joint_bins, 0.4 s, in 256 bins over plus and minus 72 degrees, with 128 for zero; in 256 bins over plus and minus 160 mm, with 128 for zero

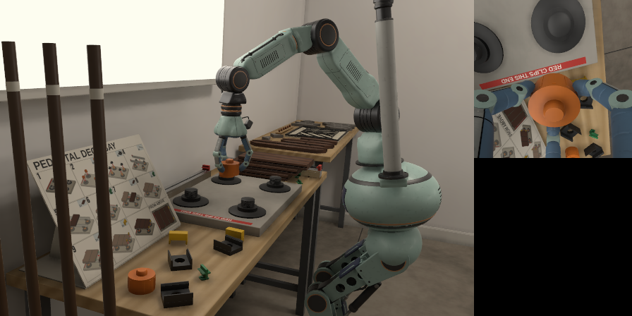R joints -52 35 78 -8 61 -77, 343 460 193, -1 1 -100, -69 73 1, 52, tips 0 -33 147, 30 17 146, -29 17 146. Torso joints 223. Base. Camera -94 1638 499, 32 -92 -22, -94 -34 5

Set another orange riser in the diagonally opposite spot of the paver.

128 128 127 127 129 128 66 128 128 128 128 128 128 128 128 128 99 128 128 128
